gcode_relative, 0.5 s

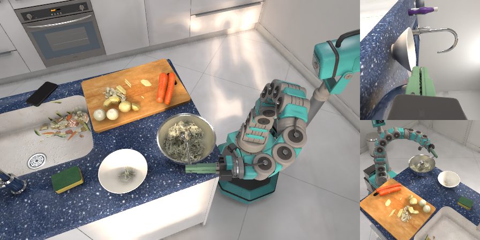R 562 259 976, 93 -35 -6, -1 -20 98, 1. Camera 711 583 1695, -21 -57 -79, -94 35 0

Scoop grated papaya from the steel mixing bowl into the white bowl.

G91 G1 X-1.8 Y-22.2 Z4.8 A20.8 B-4.0 C0.4 S0.0
